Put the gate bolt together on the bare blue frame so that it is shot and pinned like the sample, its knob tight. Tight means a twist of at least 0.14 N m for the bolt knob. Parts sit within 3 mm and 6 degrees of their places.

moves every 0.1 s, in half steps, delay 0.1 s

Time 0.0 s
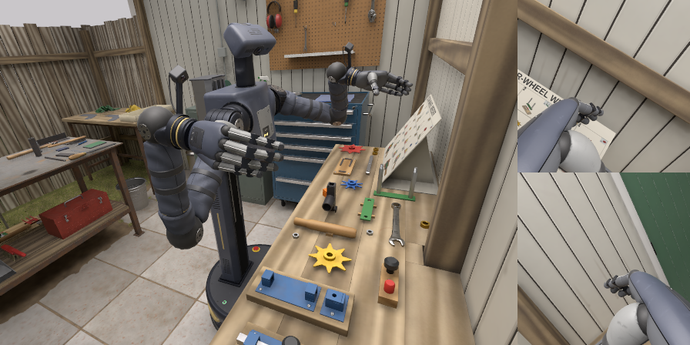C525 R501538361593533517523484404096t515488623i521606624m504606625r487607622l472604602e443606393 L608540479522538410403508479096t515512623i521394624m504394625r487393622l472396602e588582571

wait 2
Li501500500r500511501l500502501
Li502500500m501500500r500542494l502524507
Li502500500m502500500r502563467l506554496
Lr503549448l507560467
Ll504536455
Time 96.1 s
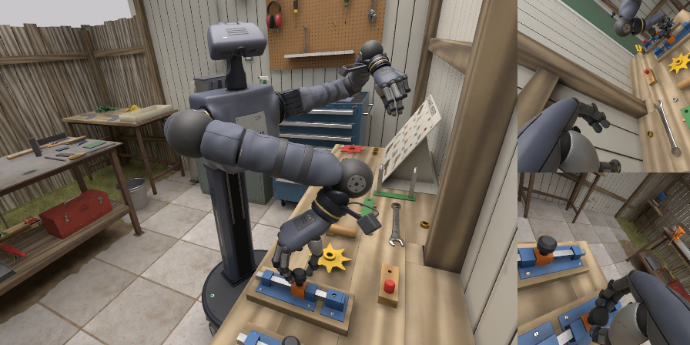C525 R513606352499600500402499482026t515525625i524566626m506566625r490543556l478542551e466535374 L598551452528592474515523596047t515484624i524422626m507422625r490460566l479461559e599547558

R500500500500412500500t500496500i500505500m500505500r500499502l500499502
R498500499500396500500t500498500r500497504e445468494
R500500500501394498500r500498506l501498505
R500500500501394498500r500499504l501499503e426480493
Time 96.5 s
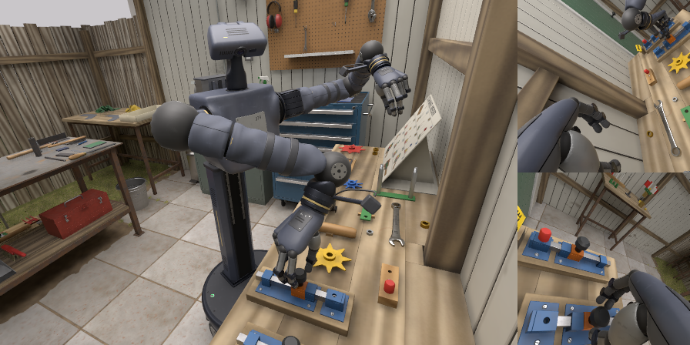C525 R513606351499600500427500432035t515522625i524571626m506571625r490541558l478541552e458530373 L598551452528592474515523596047t515484624i524422626m507422625r490460566l479461559e599547558

R500500500500394500500l501499505
R500500500500394500500i500499500r500500502e397516489
R500500500503396499500r500500502l501499503
R500500500503396499500r500500502l500500501
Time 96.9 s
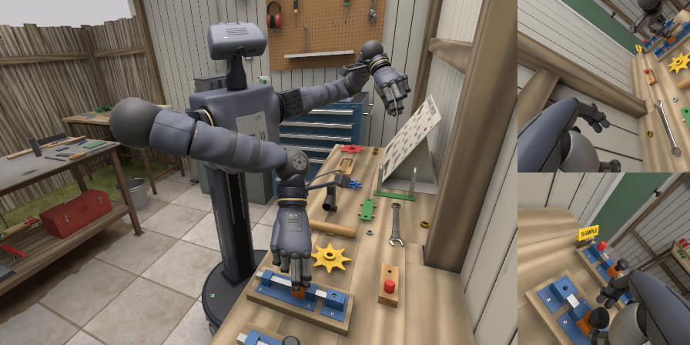C525 R514606351499600500498500400036t514521625i524572626m506572625r490540563l479540558e439528371 L598551452528592474515523596047t515484624i524422626m507422625r490460566l479461559e599547558

R500498500501396498500r500500502l500500501e412520508
R500498500501406498500r500500502
R500500500501416498500
R501502498501422498500
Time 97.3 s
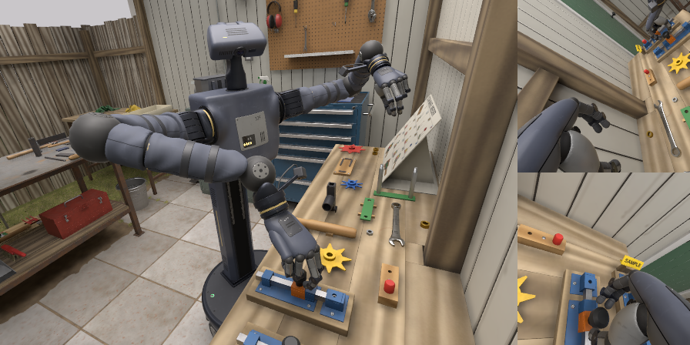C525 R514606352499600500567501426035t514521625i524571626m506572625r490540565l479539559e420533372 L598551452528592474515523596047t515484624i524422626m507422625r490460566l479461559e599547558

R501500498501428498500
R501498496501434498500
R501500498500434500500e492550493
R500500500500428500500e500568489
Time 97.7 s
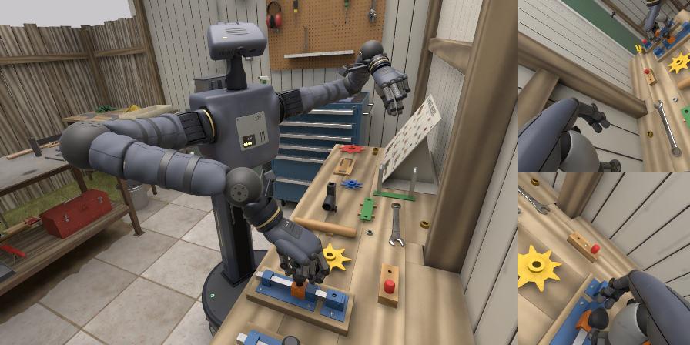C525 R514606352499600500596501471035t515521625i524571626m506572625r490540566l479539560e415537372 L598551452528592474515523596047t515484624i524422626m507422625r490460566l479461559e599547558

R498502499500424500500t500501500e511564489
R500500500500418500500
R499502502502408501500
R501500503501398498500
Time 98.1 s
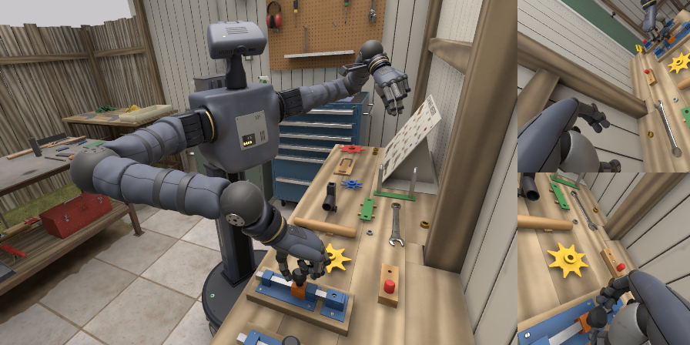C525 R514606352499600500597501526035t515522625i524571626m506572625r490540566l479539560e418549370 L598551452528592474515523596047t515484624i524422626m507422625r490460566l479461559e599547559

R502500501501394498500
R500500500500392500500e606506491
R499500502500392500500
R499498502500392500500
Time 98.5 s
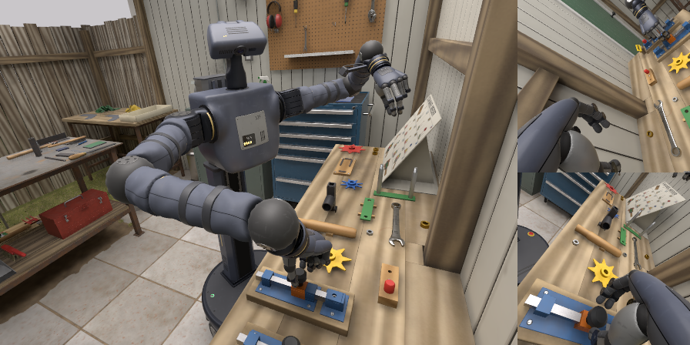C525 R514606352500600500552500586035t515522625i524571626m506572625r490540566l479539560e437554367 L598551452528592474515523596047t515484624i524422626m507422625r490460566l479461559e599547559

R498500499499392502500e606492514
R498500499497394501500
R499498497497394501500e580466521 Le498500499
R499498497497410501500e559454520
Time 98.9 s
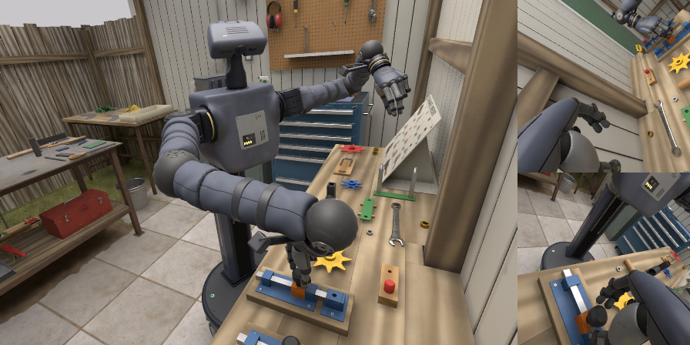C525 R514606352501600501475499597035t515522625i524571626m506572625r490540566l479539560e458553370 L598551452528592474515523596047t515484624i524422626m507422625r490460566l479461559e599547559

R497494497497450501500
hold
R497502497499498502500
R499502497
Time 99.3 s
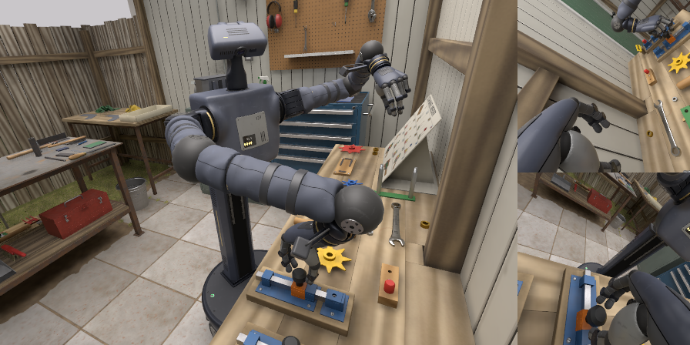C525 R513605352500600501438499578035t515522625i524571626m506572625r490540566l479539560e466547372 L598551453528592474515523596047t515484624i524422626m507422625r490460566l479461559e599547559

hold
hold
Rt500503500i500495500m500497500
Rt500506500i500493500m500495500
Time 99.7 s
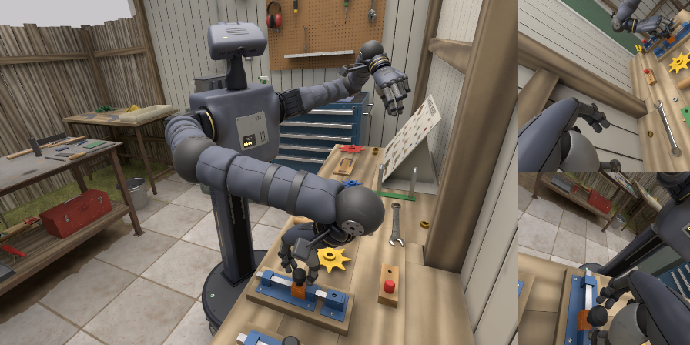C525 R513606352499600501438499578035t515522625i524571626m506572625r490540566l479539560e466547372 L598551452528592474515523596047t515484624i524422626m507422625r490460566l479461559e599547559

Ri500493500m500495500
Rt500505500m500495500
Rt500500499i500498499m500495500
Rm500495500
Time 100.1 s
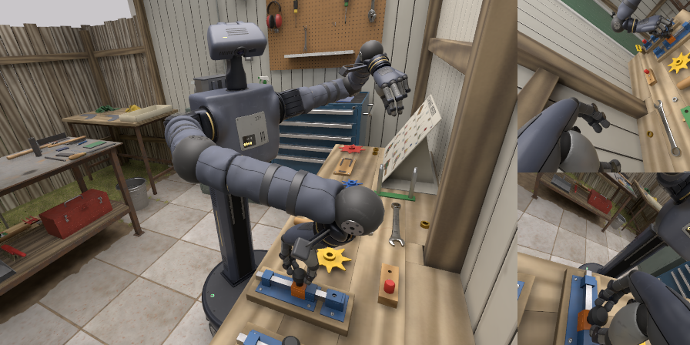C525 R513606352499600501438499578025t515526625i524566626m506566625r490540566l479539560e466547372 L598551452528592474515523596047t515484624i524422626m507422625r490460566l479461559e599547559

Rt500505499i499495499m500499499
Rt501515497i499491498m500496498r500500498l500500498
R501500498500502500500t502520495i498489497m500494497r500500497
R500500500498536499500i498489497m500493497r500500497l501500497
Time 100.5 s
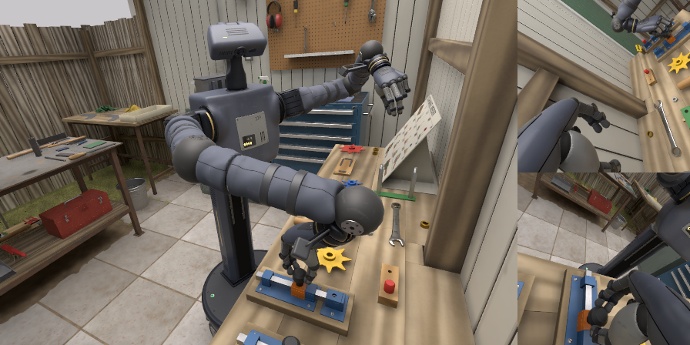C525 R513606352499600501438499578024t515526624i524565626m506564625r490540566l478539559e466547372 L598551452528592474515523596047t515484624i524422626m507422625r490460566l479461559e599547559

R502500501498578499500i498488497r500500497e460500487
R500500500500602500500t503519495m500492497r500500497l501501498
R501500498500608500500t503521494i498486496m500491497r500500497l501500498
R503500499500610500500t503523493i497485495m500490496r500500497l500500498e397498485
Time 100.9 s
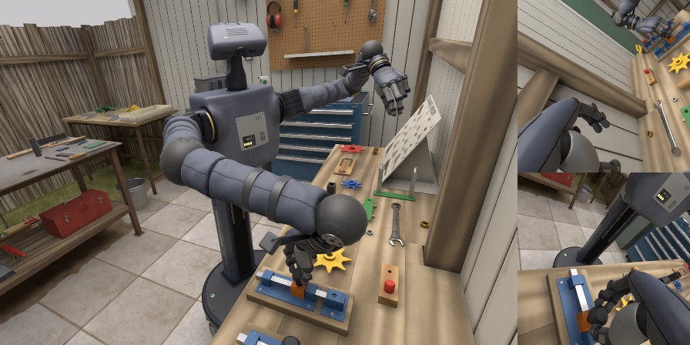C525 R513606352499600500481500598022t514527624i525565626m506564625r490540562l479540556e458548370 L598551452528592474515523596047t515484624i524422626m507422625r490460566l479461559e599547559

R502500501498610499500l500500498
R502500501498610499500t503524492r500501497l500500498e387484498
R503500499499608497500l500501498
R503500499501606498500
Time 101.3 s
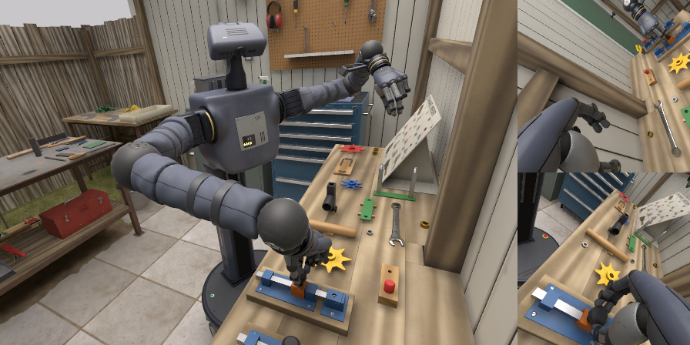C525 R514606352498600500558501581022t514527624i525565626m507564625r490540558l479540553e436546368 L598551452528592474515523596047t515484624i524422626m507422625r490460566l479461559e599547559

R503500499500604500500t503519494i498488496m499493497r500501499l500501499e421470517
R503500499498594499500t503517496i498489497l500501499
R503500499499580497500t504518495m500494498r499501499
R503500499501572498500t504520494m500494497r499501499e484456513
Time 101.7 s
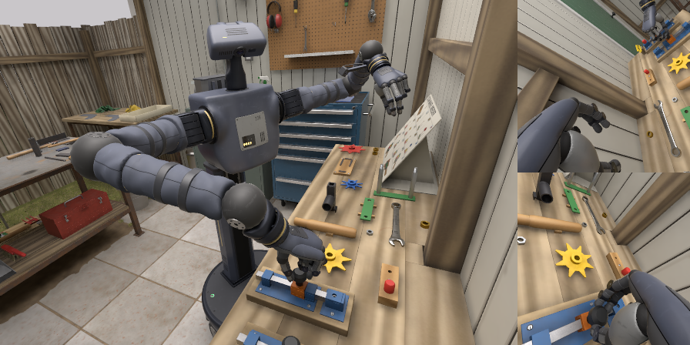C525 R513606352498600500598502520022t514527624i525564626m506563625r490541557l478541552e419540371 L598551452528592474515523596047t515484624i524422626m507422625r490460566l479461559e599547559

R503500499500566500500t504523493i498488496m500492497r500502499e496456511
R503500499500562500500t504525492i497486496e500474506
R503500499500562500500r500501500e497498501
R503502499499564502500e504516495
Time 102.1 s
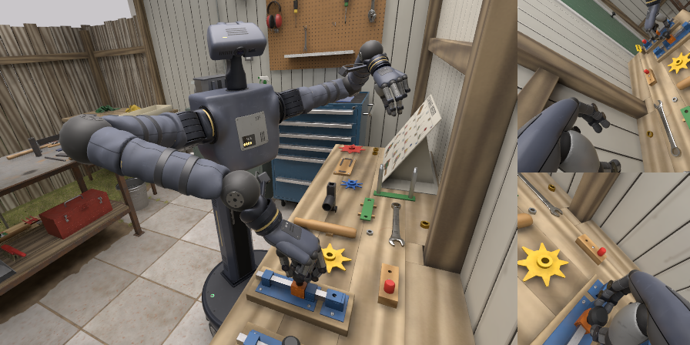C525 R513606352499600501596501471022t514527624i525564626m506563625r490543556l478542551e416533373 L598551452528592474515523596047t515484624i524422626m507422625r490460566l479461559e599547559

R503502497499572502500t505525492m499491496e511532489
R501500496497584501500e529532485
R502500494497596501500
R503500497499604502500
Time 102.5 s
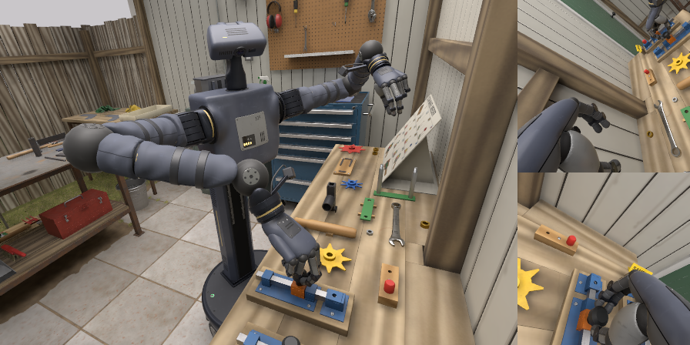C525 R513606352499600501568501427022t514527624i524564626m505563625r490543556l478542551e418538371 L598551452528592474515523596047t515484624i524422626m507422625r490460566l479461559e599547559

R503500497499608502500
R501500496497610501500e607492493
R501500496499612504500e609488500
R501500498499612504500e607492506
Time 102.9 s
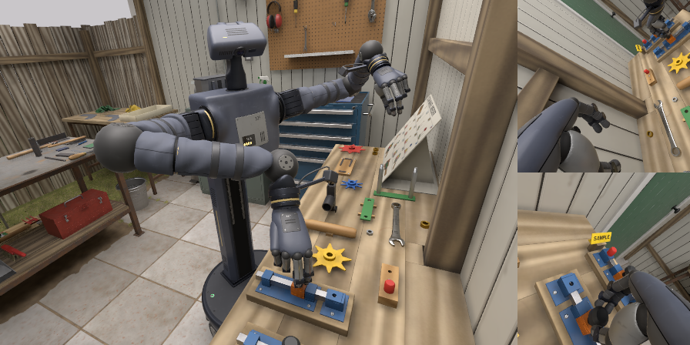C525 R513606352501600501497501400022t513527624i524564626m505563625r490543556l478542551e436537369 L598551452528592474515523596047t515484624i524422626m507422625r490460566l479461559e599547559

R501500498499610504500t508525492
R500502500501610503500e585504513
R497500501501612503500t514525492i498489496e584488521
R497500501501612503500e578482525
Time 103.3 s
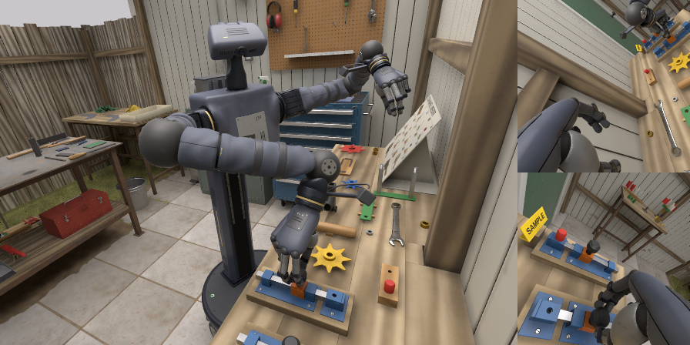C525 R513606351500600500426500433021t507528624i524561626m506565625r490543556l478542551e455537371 L598551452528592474515523596047t515484624i524422626m507422625r490460566l479461559e599547559

R501498503501588503500t519525492
R503498499499544502500t520523493i497487495
R503498497500514500500t521521493i496484494e511498504
R502498494
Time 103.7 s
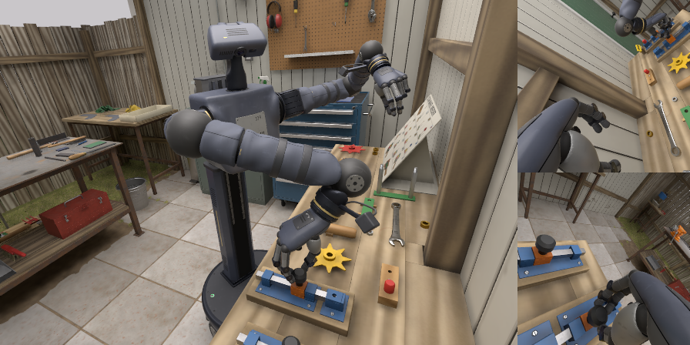C525 R513606352499600500401499485016t505532623i525564626m505562624r490543556l478542551e465535374 L598551453528592474515523596047t515484624i524422626m507422625r490460566l479461559e599547559

hold
hold
Rt511511498i498492498m500496499
R502498494502504501500t500499500i501500500m500499500
Rt500498500i500501500m500501500
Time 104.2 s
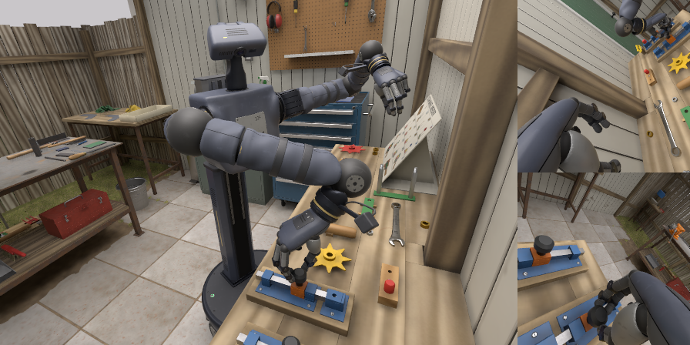C525 R513606352499600499401499486017t505531623i524564626m505562624r490543556l478542551e466534374 L598551453528592474515523596047t515484624i524422626m507422625r490460566l479461559e599547559

R504500495t501497500i500503500m500503500
R503500497502502501500t502497500i499504499m500504499
R502498501t505493501i500508500m500508500r500499502l500499501
R504490501503500499500t509485501i500513500m501516500r500500504l500500503
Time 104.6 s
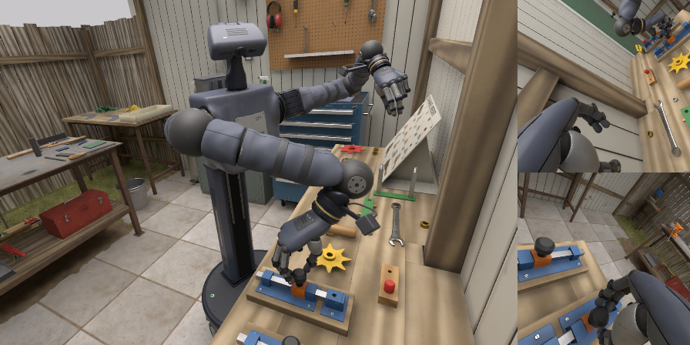C525 R513606351499600499401499488024t504527623i524567626m505566625r490543556l478542551e466535374 L598551452528592474515523596047t515484624i524422626m507422625r490460566l479461559e599547559

R504480501501494498500t508488501i500510500m501512501r500499504l500499503
R508464501499486497500t505494500i499505499m501505500r500497504l501498506
R515454501496480494500t503499500r500497504
R523448502492470488500m500499500r500498504
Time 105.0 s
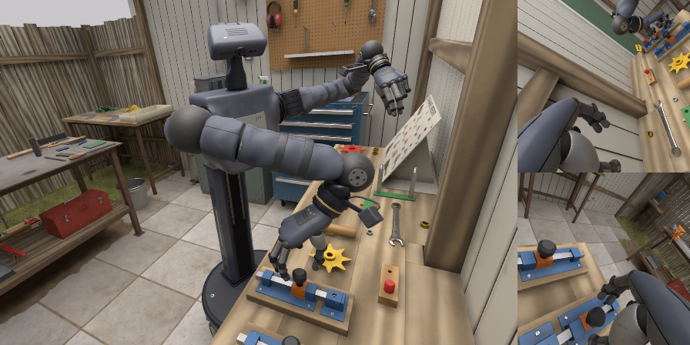C525 R514602351500600500401500483050t513515624i524579626m506580625r490541561l478540555e466532375 L598551452528592474515523596047t515484624i524422626m507422625r490460566l479461559e599547559

R532450501489460485500r500500502l500500502
R540458500484452485500r500500502
R549470501480448484500e488468508
R556480499481446487500r500501502e495474509
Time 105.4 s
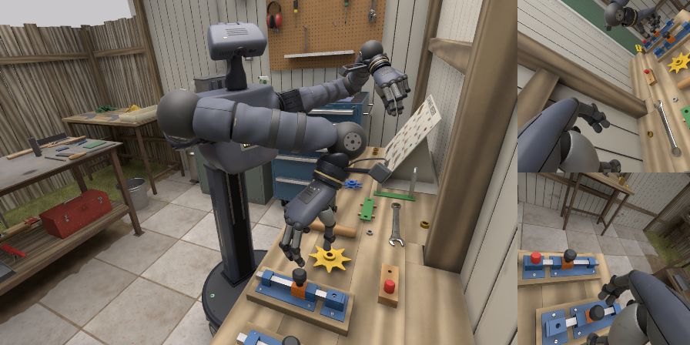C525 R521591351511599493410507456049t515514624i524579625m506579625r490540564l478539559e462525376 L598551452528592474515523596047t515484624i524422626m507422625r490460566l479461559e599547559

R560488499482446491500e502486507
R565496499483444494500e507496505
R567500497487442495500e506500502
R568504496489442494500e503504499
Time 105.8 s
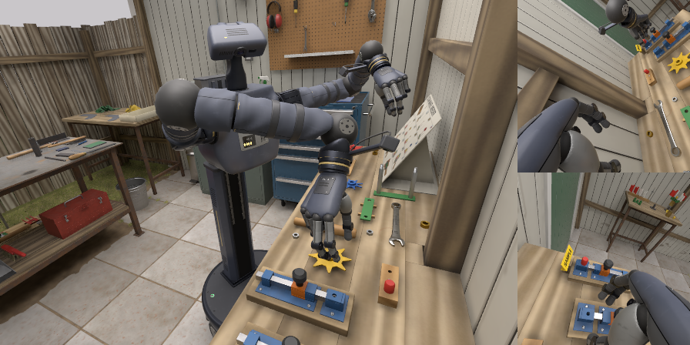C525 R535588351523596487436504423049t515514624i524579625m506579625r490540566l478539559e462522378 L598551452528592474515523596047t515484624i524422626m507422625r490460566l479461559e599547559

R565508497494442493500e500508496
R562516495496442492500
R556526493499444491500
R547542494500446489500
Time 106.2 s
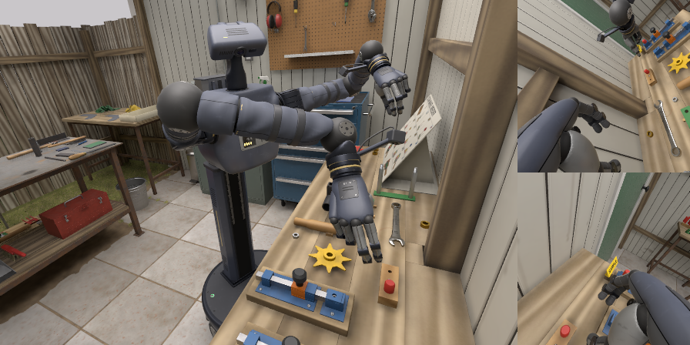C525 R549590351531595494475502403049t515514624i524579625m506579625r490540566l478539559e462524377 L598551452528592474515523596047t515484624i524422626m507422625r490460566l479461559e599547559

R539552493500452489500
R527556495500464489500
R516554497499474491500e492534488
R509542499498486493500e496520494
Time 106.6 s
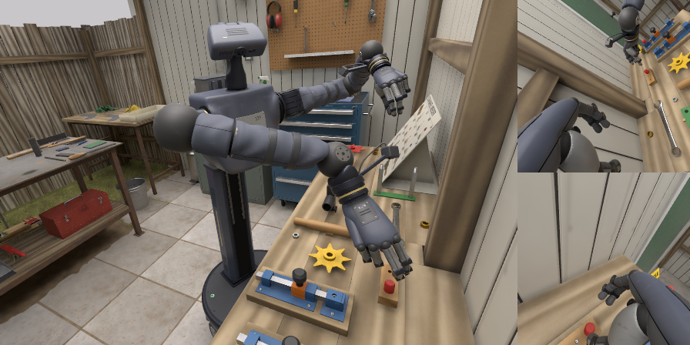C525 R559599350538592505510501401049t515514624i524579625m506579625r490540566l478539559e460533373 L598551452528592474515523596047t515484624i524422626m507422625r490460566l479461559e599547559

R504528500
R500516500500500500500
R498504499500500500500
hold
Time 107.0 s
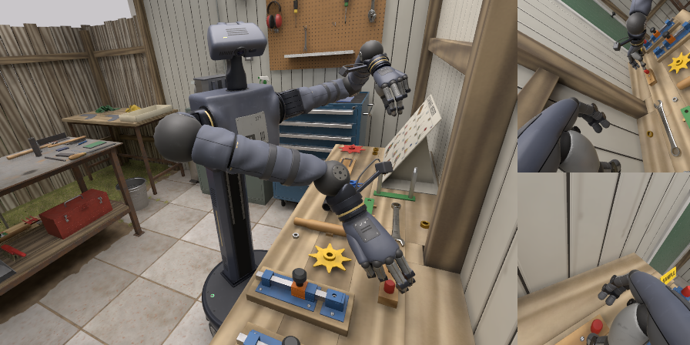C525 R560606350540592507517500401049t515514624i524579625m506579625r490540566l478539559e460536372 L598551452528592474515523596047t515484624i524422626m507422625r490460566l479461559e599547559

hold
R500500500
hold
hold
R499500497
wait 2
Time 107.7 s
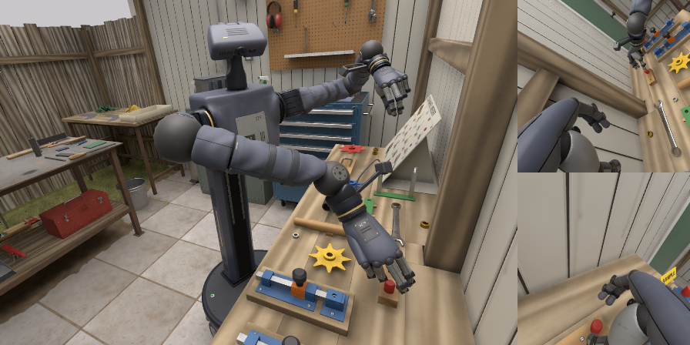C525 R560606350540591507517500401049t515514624i524579625m506579625r490540566l478539559e460536372 L598551452528592474515523596047t515484624i524422626m507422625r490460566l479461559e599547559

hold
R499506502t500505500i500495500m500495500
R499512502498498499500
R499522504t500505500i500495500m500495500
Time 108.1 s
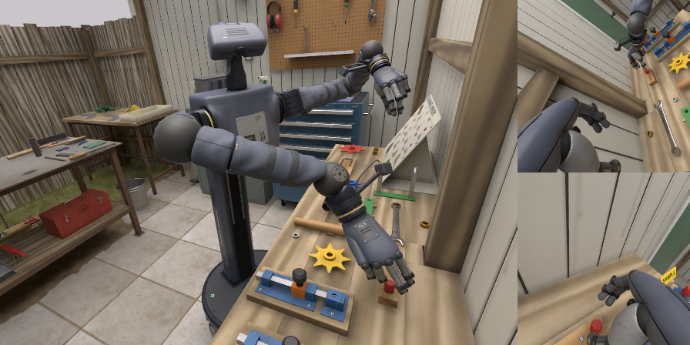C525 R560607350540591507517500401044t515517624i524576625m506576625r490540566l478539559e460536372 L598551452528592474515523596047t515484624i524422626m507422625r490460566l479461559e599547559

R497530503t500504500i500496500m500496500
R499532504500498500500i500496500m500496500
R499530502t500503500i500496500m500496500
R500524500t500503500i500496500m500496500
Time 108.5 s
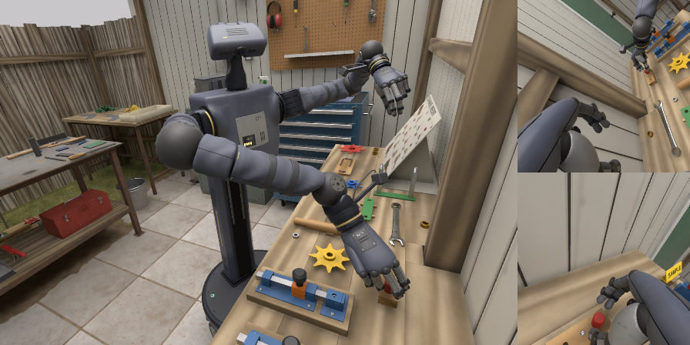C525 R559613351540591507519500402034t515521624i524571625m506570625r490540566l478539559e460540371 L598551452528592474515523596047t515484624i524422626m507422625r490460566l479461559e599547559

R500514500t500503500i500496500m500496500
Rt500503500i500496500m500496500
Rt500503500i500496500m500496500
Rt500503500i500496500m500496500
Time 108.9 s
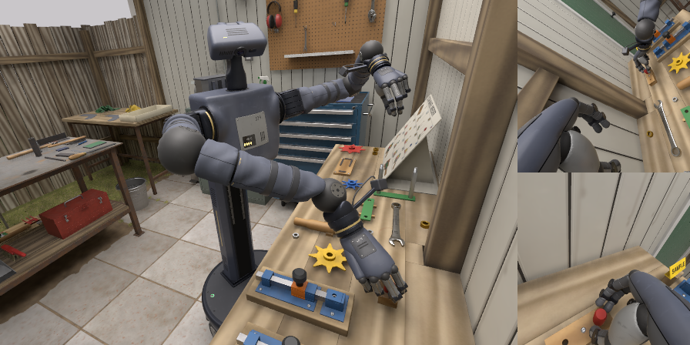C525 R559616351540591507519499402026t515525624i524566625m506565625r490540566l478539559e461542371 L598551452528592474515523596047t515484624i524422626m507422625r490460566l479461559e599547559

Rt500503500i500496500m500496500
Rt500503500i500496500m500496500
Rt500503500i500496500m500495500
Rt500504500i500496500m500495500
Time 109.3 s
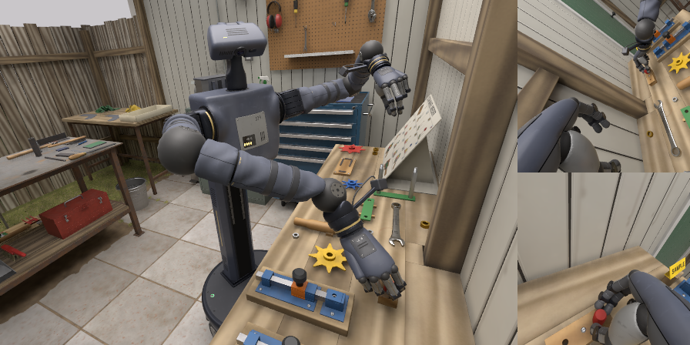C525 R559616351540591507519499402017t515528624i524561625m506561625r490540566l478539559e461542371 L598551452528592474515523596047t515484624i524422626m507422625r490460566l479461559e599547559

Rt500504500i500495500m500501500
Rt500502500i500499500m500498499
Rt500506498i499498499m500496498r500500498l501500499
Rt501508498i499497498m500494498r500500497l501500497
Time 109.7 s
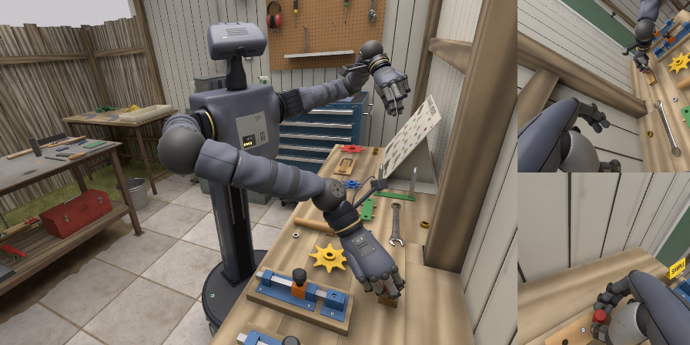C525 R559616351540591507519499402015t515530624i524559626m506560626r490541566l478539559e461542371 L598551452528592474515523596047t515484624i524422626m507422625r490460566l479461559e599547559

R500496500r500500497
R500488500t501509498i499495499m500494498r500500497l501500497
R500474500r500500497e497478503
R497458501t500509498r500500497l500500498
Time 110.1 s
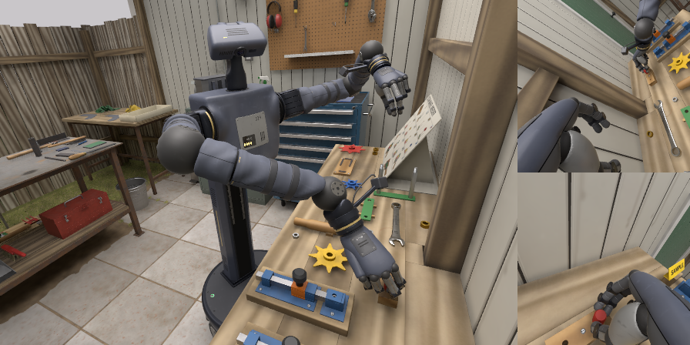C525 R559614351540591507519500402013t515530624i524558625m506559625r490540562l479539556e460542371 L598551452528592474515523596047t515484624i524422626m507422625r490460566l479461559e599547559

R494438500500502500500r500500497l500500498
R486424497500504500500t501510497l500500498
R471418493500506500500t501512497i499495498m500493497r500501497l500501498e466452504
R452424491500510500500t501513496i499494498l500501498
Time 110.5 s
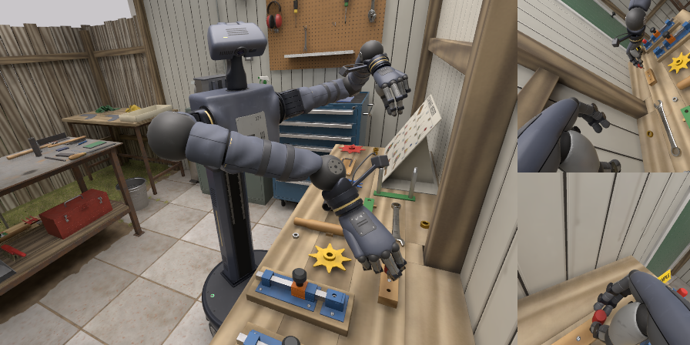C525 R557601350540591506517499401013t515530624i524558626m506559626r490540559l479540553e457535372 L598551452528592474515523596047t515484624i524422626m507422625r490460566l479461559e599547559

R432442487499512502500
R419468482499512502500m499493497r499501499l500501499
R413500480500512500500e427498496
R417528482502512501500e435508497
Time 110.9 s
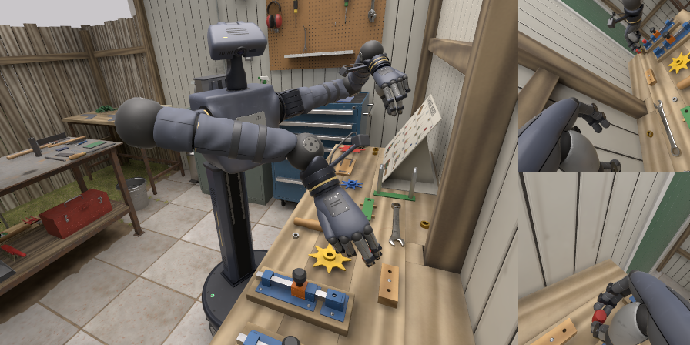C525 R542590347540591502508499400013t516531624i524558626m506559626r490541557l478541551e444528372 L598551452528592474515523596047t515484624i524422626m507422625r490460566l479461559e599547559

R435544484502510501500r500501499e453518495
R455552489500508500500t500510497i499495498e472524494
R476544495t500508498i499496499m500494498r500501499
R490532498
